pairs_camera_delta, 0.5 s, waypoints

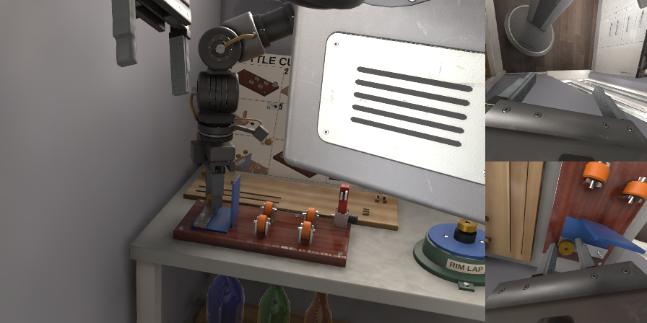R -56 68 1092, -5 93 35, 29 35 -89, 36. L -99 -104 646, 7 98 -19, -36 -15 -92, 110. Camera 1358, 5 -93 -35

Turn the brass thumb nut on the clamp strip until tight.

R: position x=+0 y=+0 z=+0 rotation rx=+3.7 ry=-63.5 rz=-23.9 | L: position x=+0 y=+0 z=+1
